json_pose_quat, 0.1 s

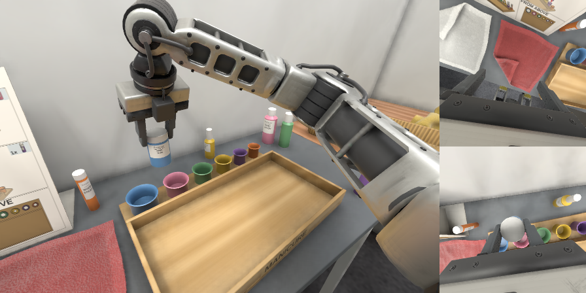R 500 -117 133, 34 4 -94, 11 -99 0, 45. L 327 164 200, 0 0 -100, 16 -99 0, 110. Base. Head -31 31. Camera 118 -46 325, 74 -44 -51, -51 -86 0
{"right": {"position": [0.500, -0.117, 0.133], "rotation": [0.010, -0.983, -0.053, -0.175], "gripper": 0.045}, "left": {"position": [0.327, 0.164, 0.200], "rotation": [0.001, 0.997, 0.081, 0.001], "gripper": 0.110}, "base": [0.000, 0.000, 0.000], "head": [-0.534, 0.539]}

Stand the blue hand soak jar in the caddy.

{"right": {"position": [0.465, -0.084, 0.133], "rotation": [0.011, -0.982, -0.053, -0.181], "gripper": 0.043}}
